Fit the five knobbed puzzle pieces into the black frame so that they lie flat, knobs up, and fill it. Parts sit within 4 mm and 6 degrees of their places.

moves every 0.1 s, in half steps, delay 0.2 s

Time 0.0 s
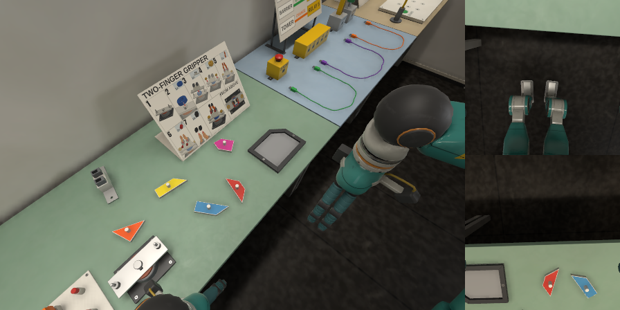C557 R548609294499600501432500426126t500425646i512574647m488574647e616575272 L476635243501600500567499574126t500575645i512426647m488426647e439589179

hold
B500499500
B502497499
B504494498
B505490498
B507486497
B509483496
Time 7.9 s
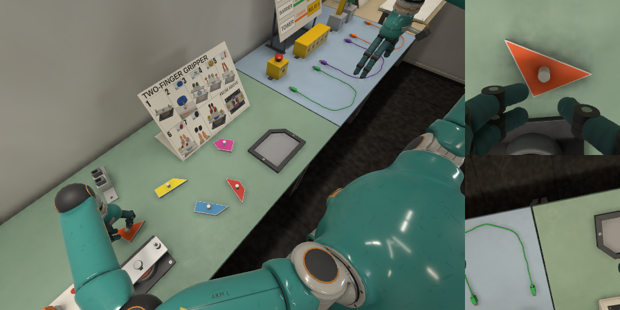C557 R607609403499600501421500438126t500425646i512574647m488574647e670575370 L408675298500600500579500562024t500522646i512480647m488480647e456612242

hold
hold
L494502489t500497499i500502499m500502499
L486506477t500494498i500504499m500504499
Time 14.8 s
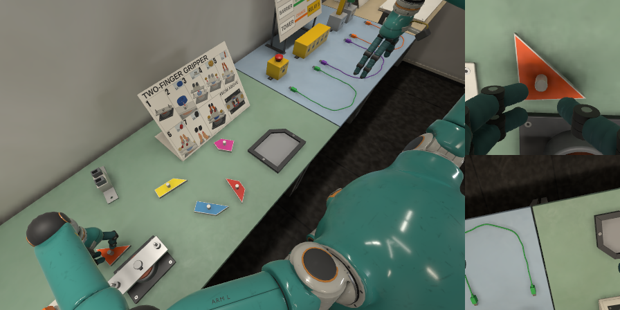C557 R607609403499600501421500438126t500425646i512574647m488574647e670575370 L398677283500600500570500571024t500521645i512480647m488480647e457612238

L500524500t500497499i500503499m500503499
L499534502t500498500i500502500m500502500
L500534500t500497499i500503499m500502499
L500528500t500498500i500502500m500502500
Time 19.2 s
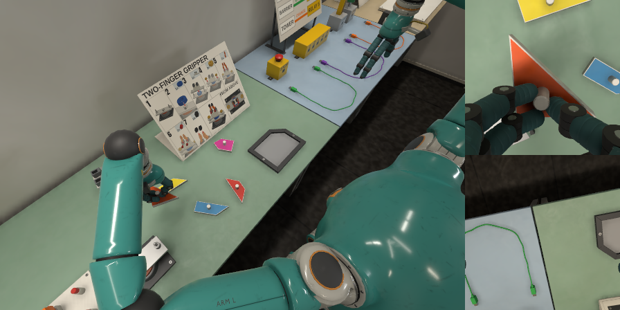C557 R607609403500600501421500438126t500425646i512574647m488574647e670575370 L444649317499600501597501525003t500511646i512488647m488495645e458605243

L589498567500528500500e496492564
L589500567501530498500
L587502566501530498500
L587500566502528501500
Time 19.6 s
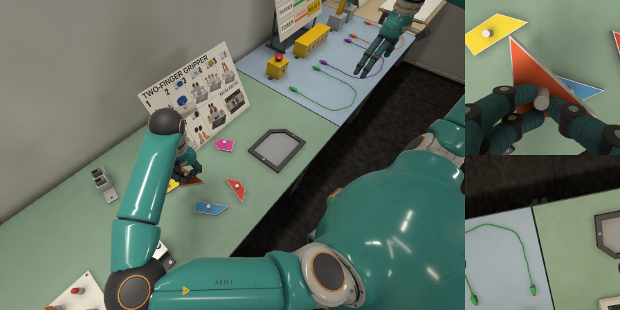C557 R607609403500600501421500438126t500425646i512574647m488574647e670575370 L463649331499600501600501504003t500511646i512488647m488495645e456604255

L589500567502528501500
L589500567502528501500e516494583
L587500566500528500500e522492584
L587500566500528500500e530492587
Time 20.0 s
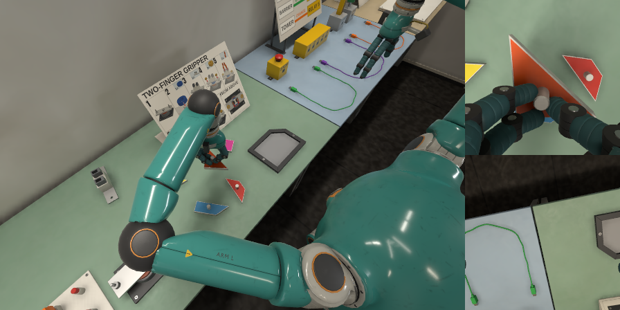C557 R607609403500600501421500438126t500425646i512574647m488574647e670575370 L482650345499600502598502482003t500511646i512488647m488495645e457604272

L588500564500530500500e536494588
L588500564502530501500e541496586
L587504566502528501500e546498584
L586514564502528501500
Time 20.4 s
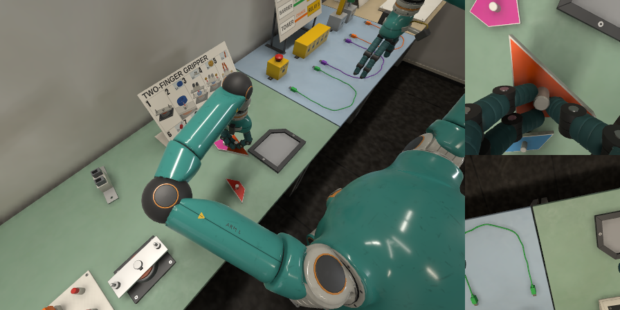C557 R607609403500600501421500438126t500425646i512574647m488574647e670575370 L501650359498600502592502461003t500511646i512488647m488495645e464602292

L579530559500528500500
L566554549500530500500
L552574540502530501500
L536586527502526501500
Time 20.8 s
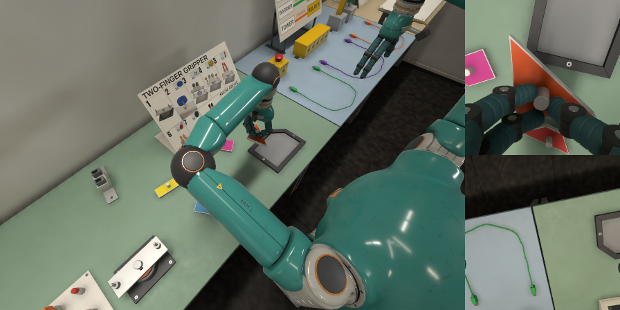C557 R607609403500600501421500438126t500425646i512574647m488574647e670575370 L519654372498600502582503442003t500511646i512488647m488495645e475603309

L521586516500522500500
L510574507500516500500
L503560503502510501500
L502538501503506499500
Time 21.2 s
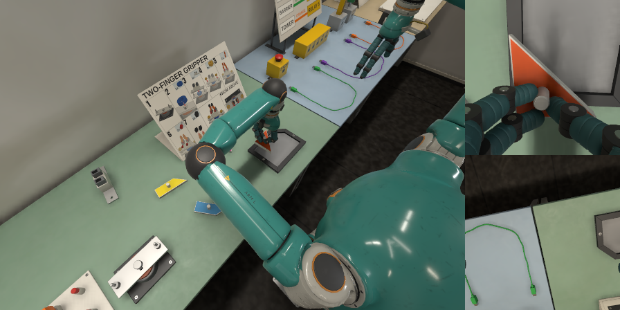C557 R607609403500600501421500438126t500425646i512574647m488574647e670575370 L525672378498600502570503428003t500511646i512488647m488495645e479613318

L500520500
L498508499
hold
hold
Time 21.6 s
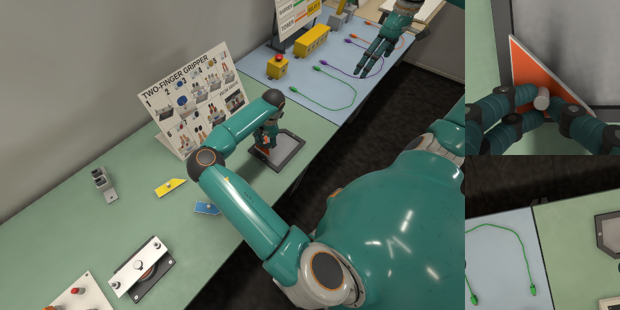C557 R607609403500600501421500438126t500425646i512574647m488574647e670575370 L526679378499600503567504426003t500511646i512488647m488495645e479618319

hold
L500502500
L501506498503500499500
L501510498
L500512500
L499512502
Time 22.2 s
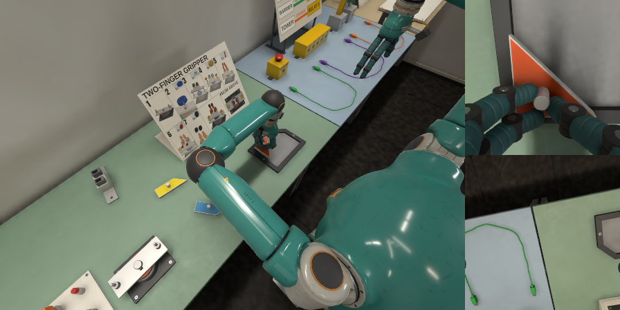C557 R607609403499600501421500438126t500425646i512574647m488574647e670575370 L526680378499600504567504426003t500511646i512488647m488495645e478618318

L499510502e500500500
L497508501e497498497
L494506499e497498497
L496508498
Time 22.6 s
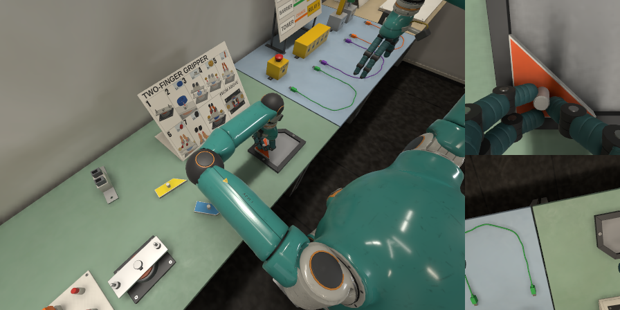C557 R607609403500600501421500438126t500425646i512574647m488574647e670575370 L526683378499600505567504426003t500511646i512488647m488495645e478619318

L498508499
L500506500
hold
hold
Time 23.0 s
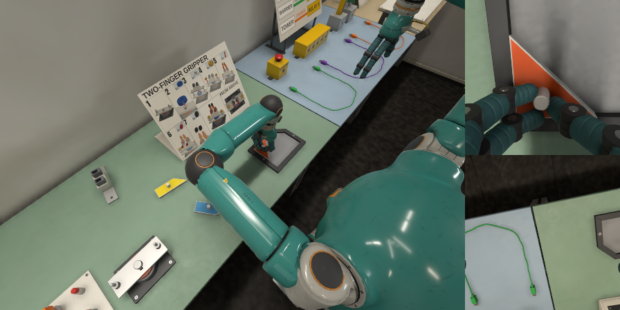C557 R607609403500600501421500438126t500425646i512574647m488574647e670575370 L525684378499600505567504426003t500511646i512488647m488495645e478619318

Lt500499499i500503499
Lt500501500i500501500
Lt500502500i500499500m500498500
Lt500503500i500497500m500497500
Lt500504500i500496500m500495500
Lt500504500i500495500m500493501
Lt500504500i500498500m500493501
Lt500504500m500494501
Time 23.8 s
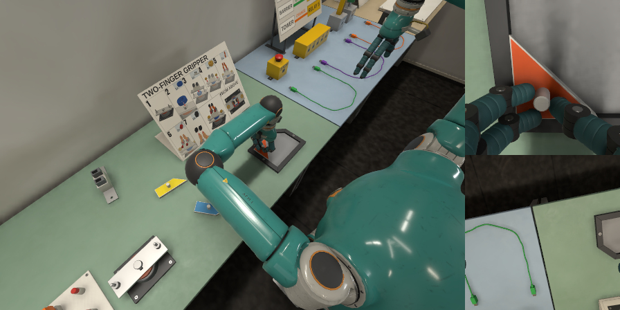C557 R607609403500600501421500438126t500425646i512574647m488574647e670575370 L525685378499600505567504426009t500515645i512485647m488491645e478620318

Li500501499
hold
L500492500t500505500i500497499m500495500
L498480499500498500500t500506500i500496500
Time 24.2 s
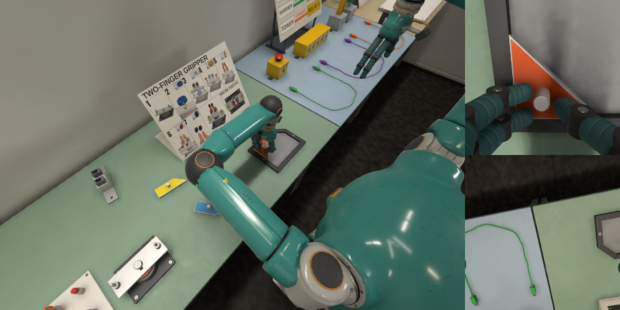C557 R607609403500600501421500438126t500425646i512574647m488574647e670575370 L525684378499600505567504426017t500518645i512484647m488485646e478620318

L491464492500490500500t500503500
L482450477501480498500t500499500
L468450458499470497500t500498500
L451464442499458497500
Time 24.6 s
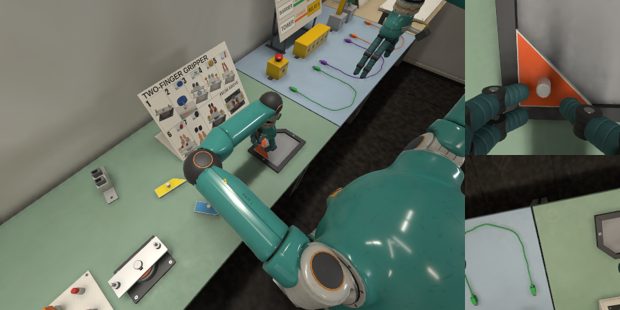C557 R607609403500600501421500438126t500425646i512574647m488574647e670575370 L524679376499600505571504429025t500523645i512481646m488481646e477617317

L440480428499450497500
L436490422499448497500
Re500502500 L436496422496450498500e454486415
L436500422496450498500e461486413
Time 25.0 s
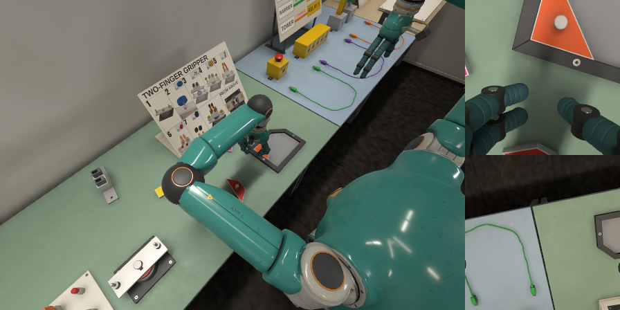C557 R607609403499600501421500438126t500425646i512574647m488574647e670575370 L513672363499600504590502456024t500521645i512480646m488480646e468613304

L434500421498450499500
L435500419498448499500
L435500419498448499500
L436500422498450499500
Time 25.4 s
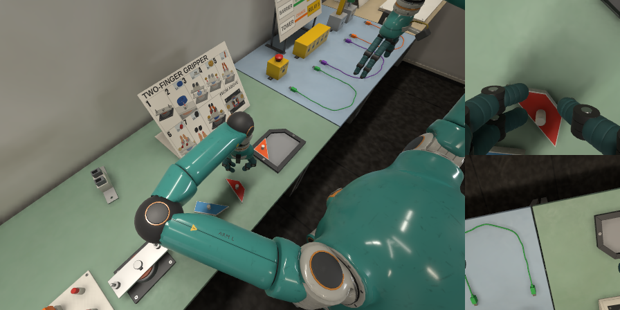C557 R607609403499600501421500438126t500425646i512574647m488574647e670575371 L499672346499600503600501492024t500521645i512480646m488480646e459610285

L436502422496450498500
L436506422496450498500e499492402
L442512429498454499500e506490411
L453518442498460499500
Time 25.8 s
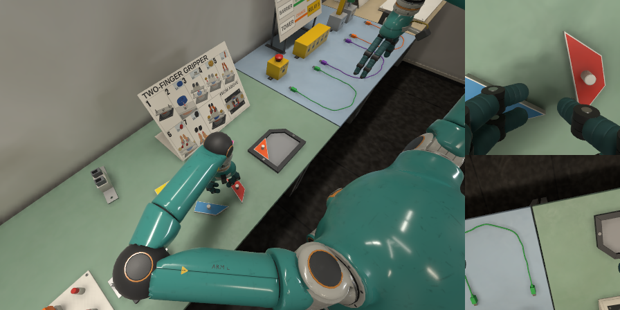C557 R607609403499600501421500438126t500425646i512574647m488574647e670575370 L485672329500600501595500530024t500521645i512480646m488480646e455610263

L466520459497470501500
L480518476499482502500
L491512490500490500500
hold
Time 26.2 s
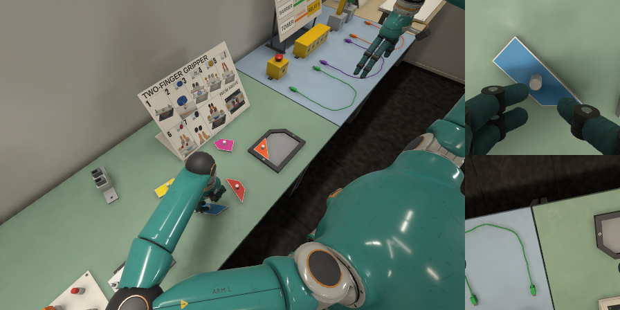C557 R607609403499600501421500438126t500425646i512574647m488574647e670575370 L476676318500600500584500554024t500521645i512480646m488480646e456609247

L500500500
hold
hold
L499512502t500498500i500501500m500501500
L500524504t500495499i500504499m500504499
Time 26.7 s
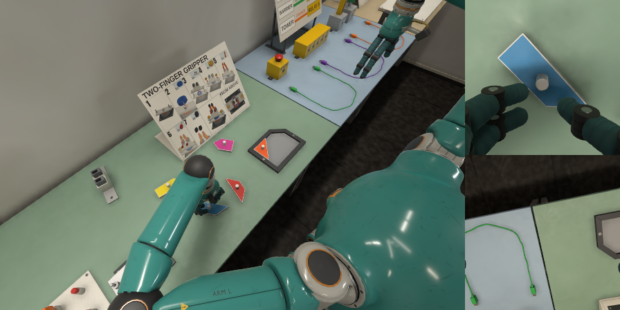C557 R607609403500600501421500438126t500425646i512574647m488574647e670575370 L475677317500600500582500557024t500521645i512480646m488480646e456609245

L500534504t500499500i500501500m500501500
L499534502t500496499i500504499m500503499
L500528500t500496501i500504501m500503501
L501518498
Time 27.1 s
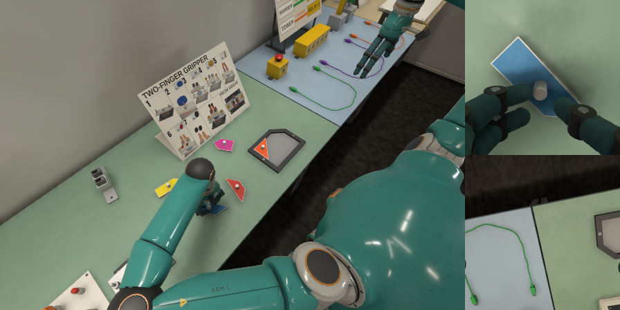C557 R607609403500600501421500438126t500425646i512574647m488574647e670575370 L475682318500600500582500557019t500518645i512482646m488482646e456611246

Lt500497501i500504501m500503501
Lt500495500i500505500m500505500
Lt500494500i500506500m500506500
Lt500494500i500506500m500506500
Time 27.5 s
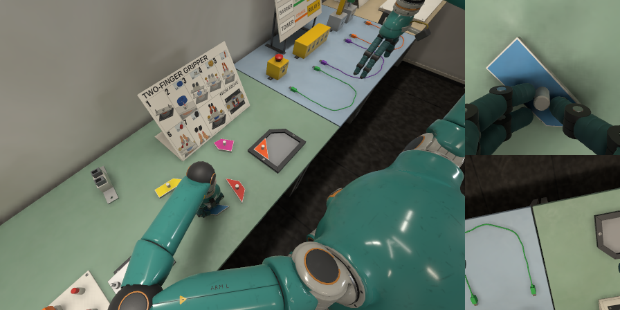C557 R607609403500600501421500438126t500425646i512574647m488574647e670575370 L475686317500600500582500557011t500514646i512486647m488485647e455612247

Lt500500499i500501499m500506500
Lm500506500
Lt500495498i500506498m500502499
Lt500491497i500508498m500502498
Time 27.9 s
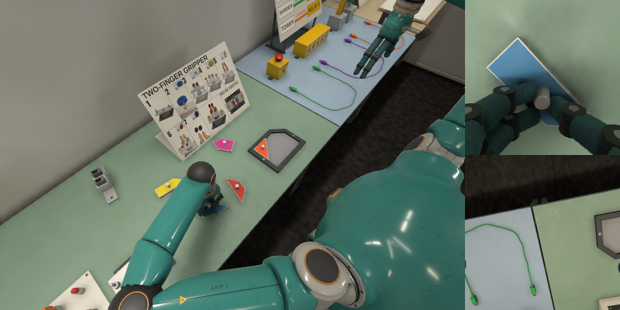C557 R607609403500600501421500438126t500425646i512574647m488574647e670575370 L475685317500600500582500557006t500512646i512487648m488492647e455612247

Lt500488496i500510497m500504497
Lt500489496i500511496
L500496500
L500490500
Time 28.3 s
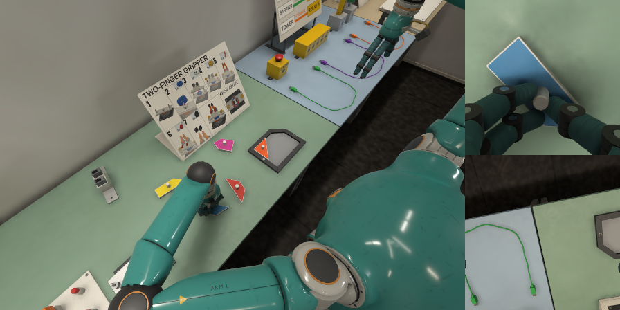C557 R607609403500600501421500438126t500425646i512574647m488574647e670575370 L475685317500600500582500557001t500510646i512487648m488496645e455612247

L500476500
L500464500
L500456500
L499452502
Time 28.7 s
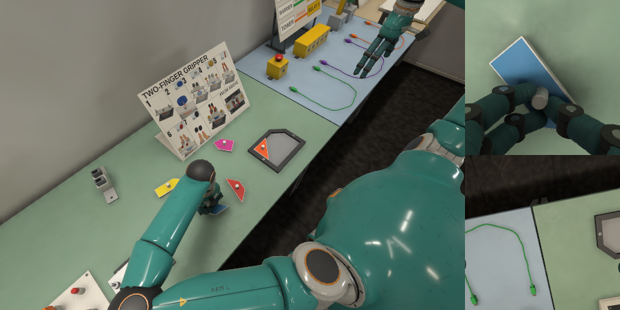C557 R607609403500600501421500438126t500425646i512574647m488574647e670575370 L475682317500600500582500557000t500509645i512487648m488497644e456611246

L500460500
L500472500
L500486500
hold
